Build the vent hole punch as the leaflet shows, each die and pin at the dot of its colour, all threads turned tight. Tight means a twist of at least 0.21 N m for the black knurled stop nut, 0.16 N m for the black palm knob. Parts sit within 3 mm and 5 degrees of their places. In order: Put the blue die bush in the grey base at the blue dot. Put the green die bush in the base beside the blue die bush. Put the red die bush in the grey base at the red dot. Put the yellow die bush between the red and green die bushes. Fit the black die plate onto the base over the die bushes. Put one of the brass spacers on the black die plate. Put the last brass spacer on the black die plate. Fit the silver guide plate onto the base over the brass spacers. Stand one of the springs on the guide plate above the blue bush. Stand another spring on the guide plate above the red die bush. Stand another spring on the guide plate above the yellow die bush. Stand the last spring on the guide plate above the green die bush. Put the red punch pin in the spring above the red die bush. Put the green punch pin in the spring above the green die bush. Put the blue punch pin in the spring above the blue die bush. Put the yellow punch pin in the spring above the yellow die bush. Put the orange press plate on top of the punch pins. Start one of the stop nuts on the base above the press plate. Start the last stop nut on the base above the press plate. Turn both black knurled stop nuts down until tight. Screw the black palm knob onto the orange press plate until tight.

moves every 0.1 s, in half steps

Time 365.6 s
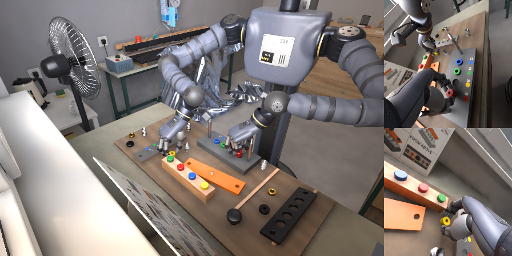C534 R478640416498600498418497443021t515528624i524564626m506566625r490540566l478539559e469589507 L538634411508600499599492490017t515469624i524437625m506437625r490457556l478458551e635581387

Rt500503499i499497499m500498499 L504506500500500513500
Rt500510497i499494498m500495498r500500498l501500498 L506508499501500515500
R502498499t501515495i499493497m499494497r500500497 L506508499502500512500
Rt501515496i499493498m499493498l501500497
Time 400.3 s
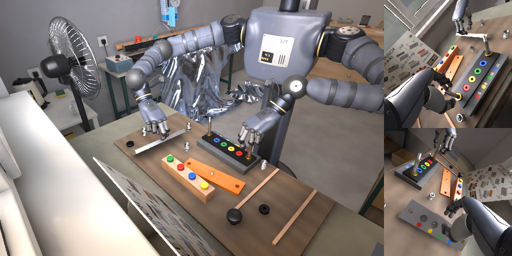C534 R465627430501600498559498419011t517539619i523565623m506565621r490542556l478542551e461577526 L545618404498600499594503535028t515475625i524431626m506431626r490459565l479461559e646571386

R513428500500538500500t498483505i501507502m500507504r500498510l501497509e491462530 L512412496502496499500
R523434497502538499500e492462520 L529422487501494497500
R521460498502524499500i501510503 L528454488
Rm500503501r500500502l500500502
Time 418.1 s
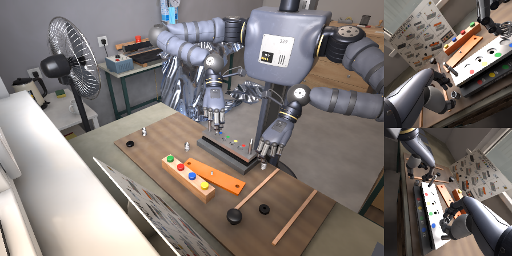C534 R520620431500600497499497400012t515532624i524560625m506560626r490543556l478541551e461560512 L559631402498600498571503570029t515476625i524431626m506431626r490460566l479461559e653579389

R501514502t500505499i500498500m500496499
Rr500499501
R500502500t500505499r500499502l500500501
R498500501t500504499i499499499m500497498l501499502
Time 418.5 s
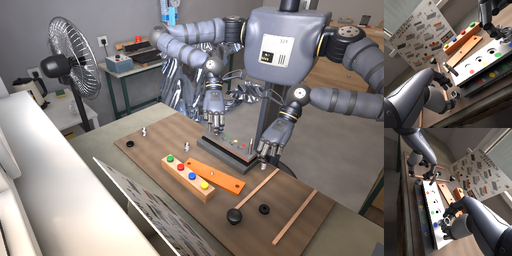C534 R520622431500600497499497400013t515532624i524560625m506560626r490542557l478541552e461561512 L559631402498600498571503570029t515476625i524431626m506431626r490460566l479461559e653579389

Rr500499502
Rr500499502l501499502
Rt501505499m500497499r500499502
Ri500498500
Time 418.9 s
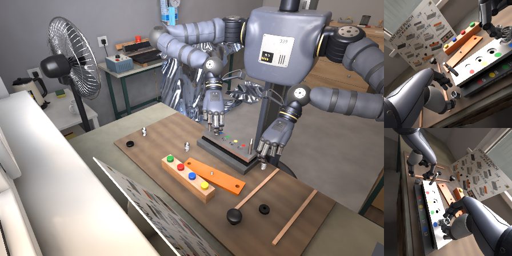C534 R520622431500600497499497400014t515531624i523561625m507560625r490541559l479540554e461561512 L559631402498600498571503570029t515476625i524431626m506431626r490460566l479461559e653579389

Rt501506499
Rm500496499r500501499 L500502500
R503500496 L498514501
R503500494t500504499m500497499 L498526501
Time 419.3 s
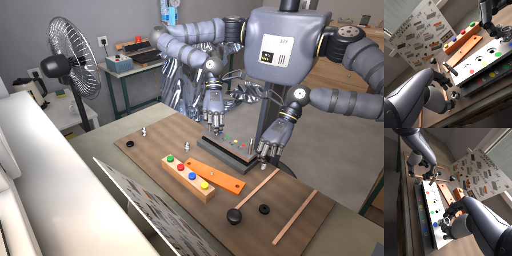C534 R520622431500600497499497400014t515532625i524561625m507560626r490542559l479540554e461561512 L559632402498600498571503570029t515476625i524431626m506431626r490460566l479461559e653580390

R503502496r500500501 L500530500
R502504499t500503499i500499500 L500528500t500495500i499505500m501505500
R500506500t500503499r500499502l500500501 L500518500500498500500t500494500i499506500m501506500
R500506500t500502499m500498499l500500502 L498508501t500494500i500506500m500506500
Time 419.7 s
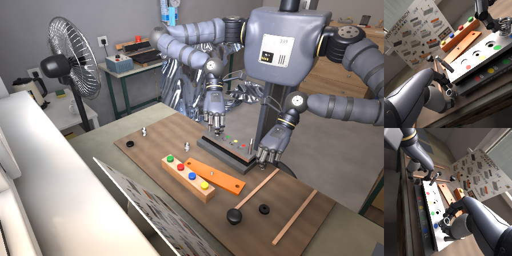C534 R520623430500600497499497400014t515531625i524561625m507560626r490542560l479540555e462562511 L559638402498600498571503570022t515472625i524435626m507435626r490460566l479461559e653583390

R500508500r500499502 L500502500500500500500t500495500i500505500m500505500
R500506500r500500502l500500502 Lt501494498i500504499m500504498
R500504500t500504499 Lt501487496i499507498m500507497r500500497l500499498
R500502500t500506499m499497499r499500500l501500500 Lt501492498i499504499m500505498l501500497
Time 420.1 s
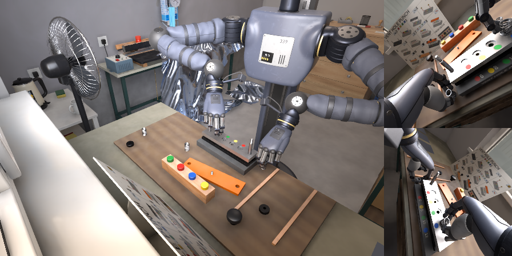C534 R520624430500600497499497400014t515531624i524560625m507560626r490541563l478540557e462563511 L559638402498600498571503570013t515467624i524440625m507439625r490460565l479461559e653583390

R500502500r500500499l501500499 Lr500500497
Ri499498499r500500498l500500498 Lt500493498r500500497l501499497
Rt500504499 Lt500493498m499503499r500500497l501500497
Rl500500499 Lt500495499i500503499r500500497
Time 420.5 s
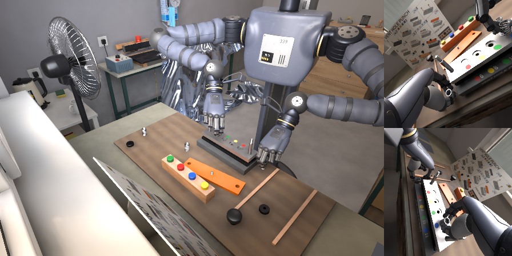C534 R520625430500600497499497400014t515531624i523560625m506560626r490541561l478540555e462563511 L559638402498600498571503570013t515467624i523440626m507439625r490460561l479460555e653583390

Rt500503499i500499500m500498499 Lt500496499i500502499m500502499r500499497l500500498
Rt500501500m500499500 Lt500497499r499499499
Rt500499500i500501500m500501500 Lr499498499l499499500
Rt500498500i500502500m500503500 Lr499499501
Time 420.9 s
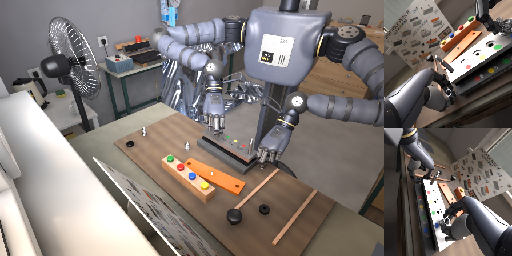C534 R520625430500600497499497400015t515530625i523561625m506560626r490541561l478540555e462563511 L559638402498600498571503570014t515468624i524440625m507439625r490459559l479460553e653583390

Rt500497500i500504500m500504500 Lt500495498r500499500
Rt500496500i500505500m500505500 Lt500493498i500502499m500503499
Rt500497500m500505500r500500501l500500501 Lt500492498i499503499r500499498l501499499
Rt500499500r500500502l500500502 Lt500491498i499504499m499504499l501499498
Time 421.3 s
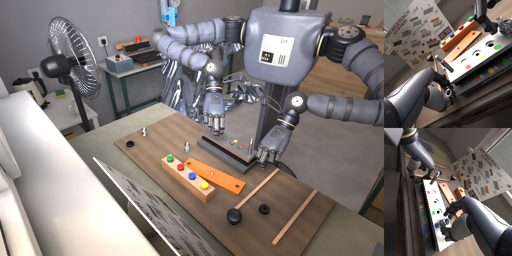C534 R520625430500600497499497400024t515526625i523565625m506566626r490541561l478540555e462563511 L559638402498600498571503570013t515468624i524440625m507439625r490458559l478460554e653583390

Rl501499503 Lt500490497i499505499m499505498r500499498
Rr500500502 Lr500499498l500499498
R501498502r500500502l501499502 L500498500
R501480502r500500502 L500480500500504500500t500492498
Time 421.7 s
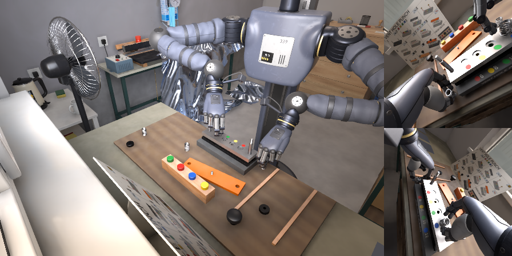C534 R520625430500600497499497400025t515527625i523566625m506567626r490541564l479539558e462563511 L559638402498600498571503570012t515467624i524440625m506439625r490457556l478458551e653583390

R498458501t500498500i500503500m500502499r500500502l500500501 L500458500500508500500
R492434502500504500500e497456506 L500430500500514500500t500493498e509458491
R483420507500510500500 L500410500500520500500i499504499m500504499e515446490
R457430513500516500500 L500400500500524500500i500503499e514442493
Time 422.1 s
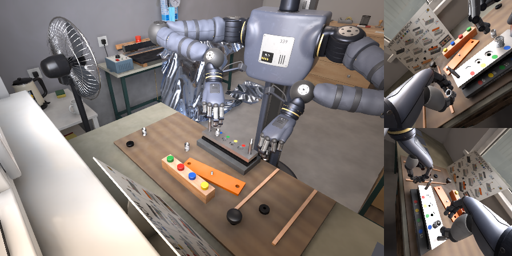C534 R518612431500600497496497400029t515525625i523569625m506569625r490541565l479539559e461555513 L558625401498600498578503563012t514467624i524440625m506439625r490457556l478458551e655575389

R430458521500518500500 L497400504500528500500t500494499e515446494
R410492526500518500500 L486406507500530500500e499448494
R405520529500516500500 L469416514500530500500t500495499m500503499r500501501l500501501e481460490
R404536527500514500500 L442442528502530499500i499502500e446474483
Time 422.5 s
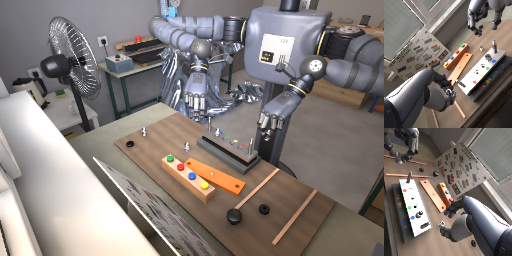C534 R501609436500600497483497402029t515525625i523569625m506569625r490541566l479539559e459553528 L556605403497600498589503545013t514468624i524441625m506439626r490457556l478458551e655565387

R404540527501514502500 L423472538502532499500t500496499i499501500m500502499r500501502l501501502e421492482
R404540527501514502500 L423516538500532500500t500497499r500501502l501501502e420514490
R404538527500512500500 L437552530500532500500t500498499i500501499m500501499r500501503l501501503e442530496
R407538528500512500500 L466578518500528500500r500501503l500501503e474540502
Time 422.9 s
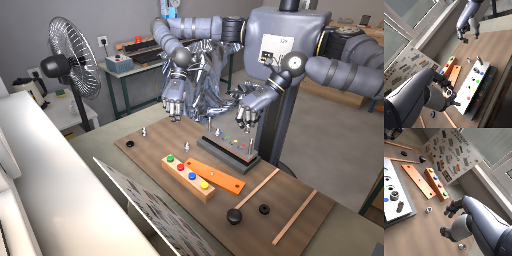C534 R480617442499600497473497404029t515525625i523569625m506569625r490541566l479539559e459557542 L540606411498600499597502523014t514468624i524440626m506439625r490459559l479460554e639566385

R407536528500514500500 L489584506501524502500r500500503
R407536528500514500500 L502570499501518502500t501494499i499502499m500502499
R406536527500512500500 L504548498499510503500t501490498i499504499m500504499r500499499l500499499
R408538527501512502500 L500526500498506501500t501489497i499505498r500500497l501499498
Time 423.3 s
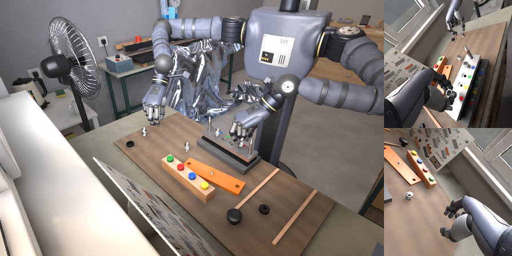C534 R460625447499600497464497407029t515525625i523569625m506569625r490541566l479539559e461559550 L539621411497600500600503509013t514467624i524440625m506439625r490459562l478460556e640573386

R416534525501512502500 L500514500m500505498
R436526520500510500500 Lt501492498r500499497l501499498
R459516512498506501500 Lt501494498i499505499m500504498r499499497l500499498
R480508506
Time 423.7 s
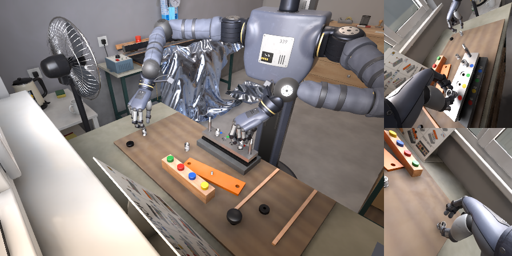C534 R446631452499600497458497409029t515525625i523569625m506569625r490541566l479539559e462561553 L539622411498600499600502508012t514467624i524440625m506440625r490458558l479459553e640574386

R489502501 Li499504499m500503499l500500499
R496500500500502500500 L500500500l500500499
hold
Lt501494499
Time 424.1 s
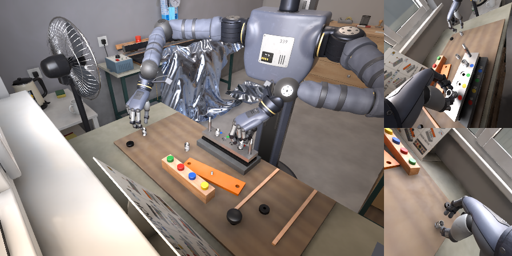C534 R445631452499600497457497410029t515525625i523569625m506569625r490541566l479539559e462561553 L539622411498600499600502508013t514468624i524440625m506440625r490458557l478459551e640574386

Lt501495499i500503499m500502499r500500501l501500501
hold
hold
R504514503e499496498 L498500501r500500501l500501501
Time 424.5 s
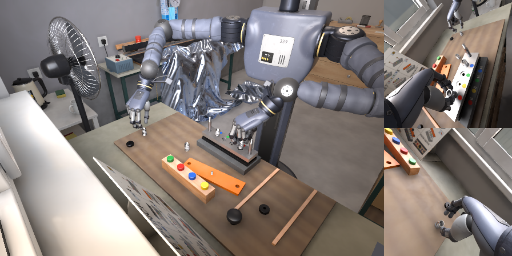C534 R445631452499600497457497410029t515525625i523569625m506569625r490541566l479539559e462561553 L539622411498600499600502508013t515468624i524440625m506440625r490458558l479459552e640574386

R505526504 L496502500
R504532503 L497506499
R500530500t500506500i500496500m500497500 L500508500i499502500m500502500r500500501l501500501
R500520500m500496500 L500506500
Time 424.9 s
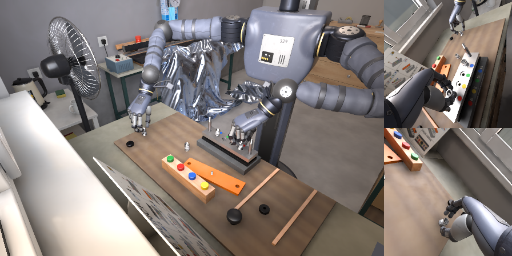C534 R445637452499600497457497410028t515525625i523569625m506569625r490541566l479539559e461562551 L538624411498600499600502508013t515468624i524440625m506439625r490458558l478460553e640575386

R500508500t500506500i500495500 L500506500t501495499
Rt500505500i500495500m500496500 Lt501496499m500502499
Ri500495500m500496500 L500502500r500500501
Rm500496500 L500502500l500500501
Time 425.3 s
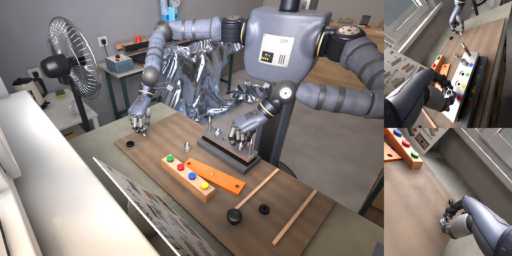C534 R445638452499600497457497410016t515532625i523562625m506564625r490541566l479539559e461562551 L538624411498600499600502508013t515468624i524440626m506440625r490458559l479459554e640575386

Rt500503499i500499500m500499500 Lt500497499r500501501
Rt501509497i500497499m500498499r500500498l500500499 Lm500501500
Rt501513496i499496498m500497498r500500497l501500497
Rt501509497 Li500502499
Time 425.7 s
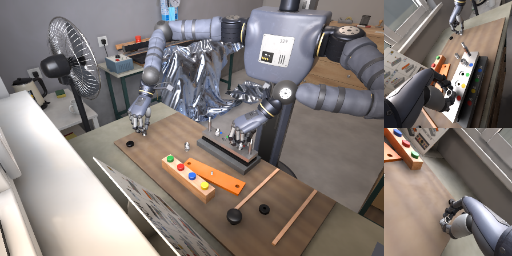C534 R445638452499600497457497410013t515535624i524562625m506563625r490541564l479539558e461562551 L538625411497600499600503508014t515468624i524440626m506440625r490459560l478459555e640575386

Ri499495499m500496499r500500497 Lt500499500i500501500
Rt501510497i499494498m500495498r500500497l501500497 Lt500501500i500499500m500499500
Rt501512497i499492498m500494498 Lt500502500i500497500m500498500
Ri499493498r500500497 Lt500503500i500496500m500496500
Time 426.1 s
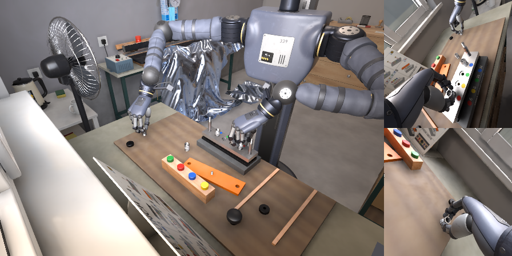C534 R445638452499600497457497410012t515535624i523561625m506562625r491540561l480539555e461562551 L538625411498600499600502508016t515470624i524439626m506439626r490459560l478459555e640575386

Rt501511496r500500497l500500498 Lt500504500i500495500m500495500
Rt501510497i499495499m500496499 Lt500503500i500495500r500500502l500500501
Rt501508498i499496499m500497499r499501498l500501498 Li500497500m500497500r500501503l500500502
Rt501507498 Lr500501504
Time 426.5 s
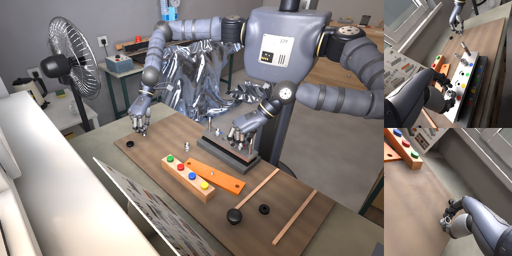C534 R445638452499600497457497410012t515535624i523562626m506563625r491540558l479539553e461562551 L538625411498600499600502508025t514473624i524433625m506434626r490459562l478460556e640575386

Rt501506498l500501499 Ll500500502
R502496499t501505498i500496499m500498499r500502499l500501500 L500496500r500500502
R504480498t500505499 L500480500r500500502l500500501
R512464496r500501500 L501460497l500500501
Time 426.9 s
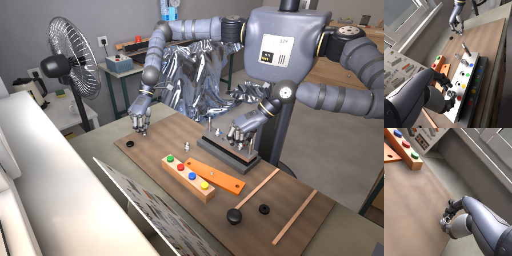C534 R446637452499600497457497410013t515534624i524561626m506563625r490542557l479541552e461562551 L538623411497600499600503508025t514473624i524433625m506433626r490460565l478460558e640575386

R540460486t501508498m500497499 L503436489502492499500
R571464472t501508498l500501500 L507422474502484499500l501501502
R591468462t501506498 L513434446502480499500e516458496
R595470462502500499500i499497499 L518456421501476497500l501501501
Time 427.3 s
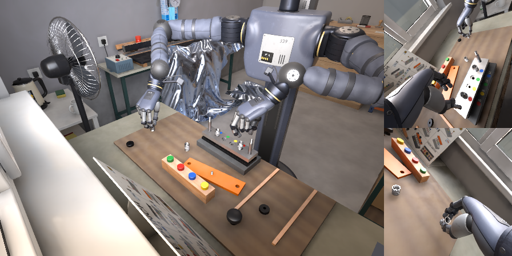C534 R458629447499600497457497410013t515534624i524561626m506563625r490542557l478541552e461561549 L539609405498600500598502517025t514473624i524433625m506433626r490460566l479460559e641567385

R597472461t501504499m500498500r500500501l500500501e490492451 L520476404501476497500
R597472461l501499501e491490439 L520488400499478498500
R597474461t501505499m500498499 L518504409499480498500
R595472462 L516518426499480498500
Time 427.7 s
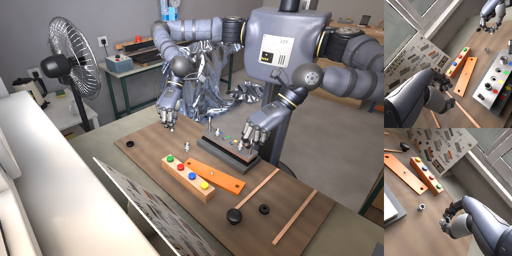C534 R479623439499600498457497410013t515533624i523561625m506562625r490542558l479541553e459560536 L544606385500600500594500534025t514473624i524433625m506433626r490460566l479461559e647565385

R595472462 L509528452500484500500
R596472464 L505534479500490500500
R595472462e513492403 L502524495
R595472462e518484400 L500510500
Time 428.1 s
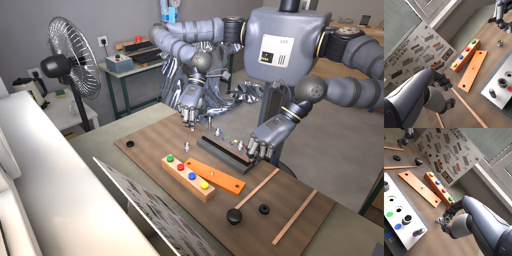C534 R499617431499600498457498410013t515533624i523561625m506562625r490542558l479541553e460559518 L545612379500600500591500541025t514473624i524433625m506433626r490460566l479461560e648567386

R597472461
R598474463
R595478462
R592488464e549490403
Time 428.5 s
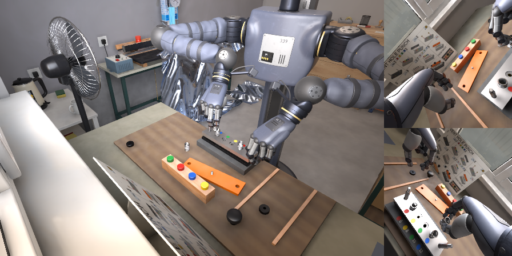C534 R520612423499600498457497410013t515533624i523561625m506562625r490542558l479541553e467557497 L545612379500600500591500541025t514473624i524433625m506433626r490460566l479461560e648567386

R577520471e544508421 Le500500500
R556550478e538528442
R528556490
R510540497
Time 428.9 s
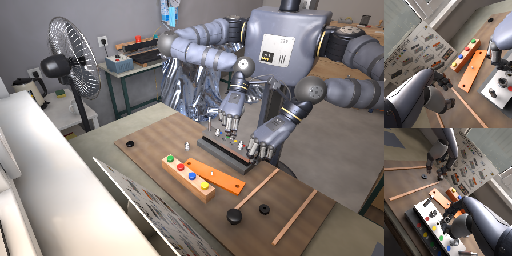C534 R533619418499600498457498410013t515533624i523561625m506562625r490542558l479541553e474561484 L545612379500600500591500541025t514473624i524433625m506433626r490460566l479461560e648567386

R501524502500500500500
R500512500
R500506500
hold
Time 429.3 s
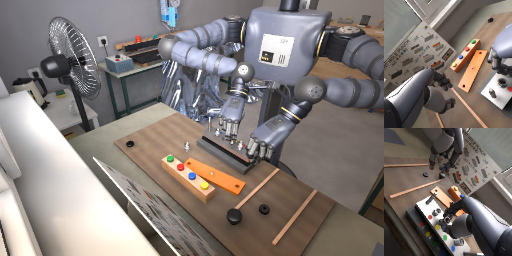C534 R533623418499600498457498410013t515533624i523561625m506562625r490542558l479541553e475564483 L545612379500600500591500541025t514473624i524433625m506433626r490460566l479461560e648567386

hold
hold
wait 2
R499500498498500501500
R499502498
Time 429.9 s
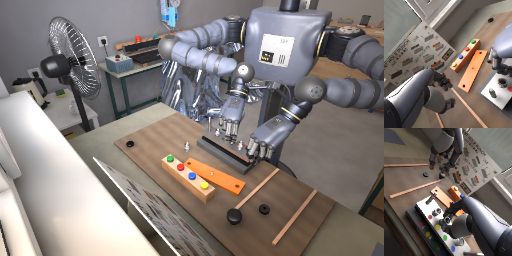C534 R533623418499600498457497410013t515533624i523561625m506562625r490542558l479541553e475564484 L545612379500600500591500541025t514473624i524433625m506433626r490460566l479461560e648567386

R500506500
R500508500
R500506500
R500504500
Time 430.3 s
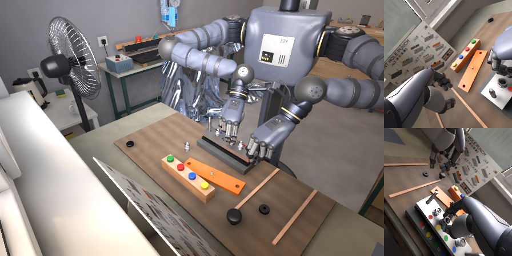C534 R533624418498600497457497410013t515533624i523561625m506562625r490542558l479541553e475565484 L545612379500600500591500541025t514473624i524433625m506433626r490460566l479461560e648567386

R501504502
hold
hold
hold
Rt500503500i500499500m500499500
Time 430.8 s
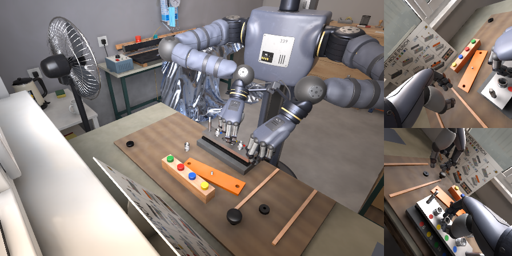C534 R533625418499600497457497410013t515533624i523561625m506562625r490542558l479541553e475565484 L545612379500600500591500541025t514473624i524433625m506433626r490460566l479461560e648567386

Rt501500500i500499500m500499500
Rt500499500i500502500m500502500
Rt500497500i500503500m500503500
Rt500496500i500504500m500505500
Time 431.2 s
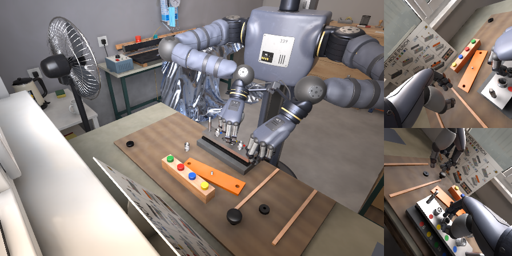C534 R533625418499600497457497410017t515532625i524563626m506564625r490542558l479541553e475565484 L545612379500600500591500541025t514473624i524433625m506433626r490460566l479461560e648567386

Rt500495500i500504500
Rm500501500r500500502l500499502
Rr500501504
Rr500498506l500499505
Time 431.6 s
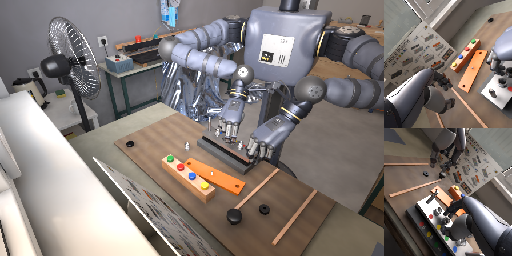C534 R533625418499600497457497410025t515527625i524567626m506567625r490542560l479540554e475565484 L545612379500600500591500541025t514473624i524433625m506433626r490460566l479461559e648567386

hold
R500488500r500498503l500500504
R500468500r500500502
R486454503t500498500i500502500m500502501r500500502
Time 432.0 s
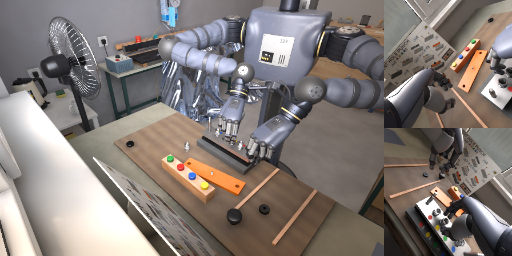C534 R533622418499600497457497410025t515527625i524567626m506567625r490540565l478539559e475563484 L545612379500600500591500541025t514473624i524433625m506433626r490460566l479461559e648567386

R459454508r500500501
R431476515m500502500e464476557
R411510519e458492576
R398532521
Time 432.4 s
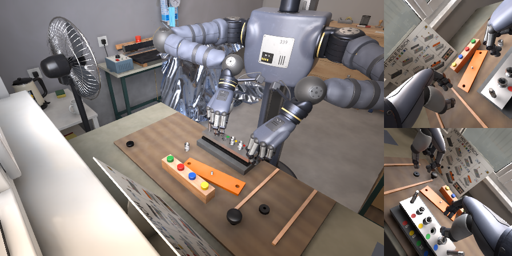C534 R520617421498600497457497410028t515525625i524569626m506569625r490540566l478539559e468559495 L545612379500600500591500541025t514473624i524433625m506433626r490460566l479461560e648568386

R394538521
R397540522
R401538522e478506579
R421534516
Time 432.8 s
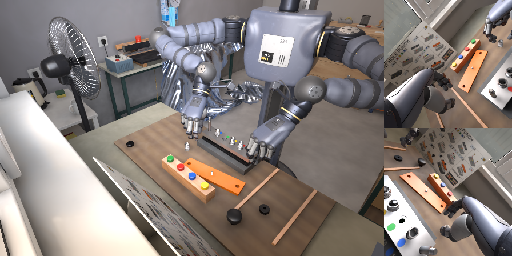C534 R498625425499600498457497410029t515525625i524569626m506569625r490540566l478539559e461562513 L545612379500600500591500541025t514473624i524433625m506433626r490460566l479461559e648567386

R453532509
R479528504
R494516501
R498508501
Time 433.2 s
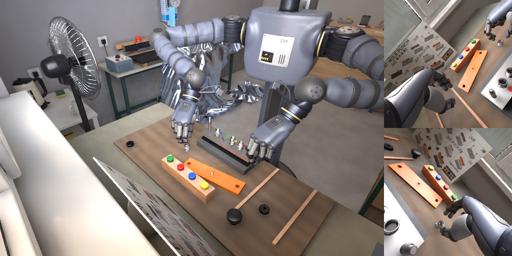C534 R491631426499600497457497410029t515525625i524569626m506569625r490540566l478539559e460564517 L545612379500600500591500541025t514473624i524433625m506433626r490460566l479461560e648567386

R498502501
hold
hold
hold
hold
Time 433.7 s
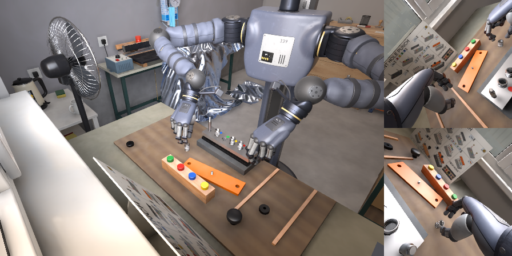C534 R491631426498600497457497410029t515525625i524569626m506569625r490540566l478539559e460564517 L545612379500600500591500541025t514473624i524433625m506433626r490460566l479461559e648567386

R501514502
R502528504
R501534502
R500530500t500506500i500495500m500496500
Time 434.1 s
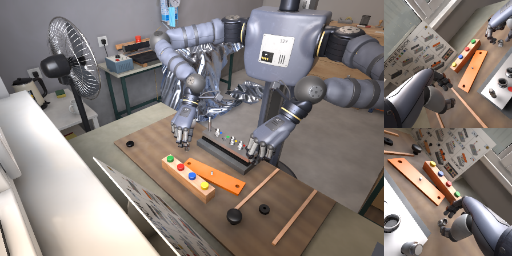C534 R491637427499600497457497410028t515525625i524569626m506569625r490540566l478539559e461567517 L545612379500600500591500541025t514473624i524433625m506433626r490460566l479461559e648567386

R502518499t500507500i500494500m500495500
R503508501i500494500
Rt500504500i500495500m500495500
Rt500503499i500498500m500499500
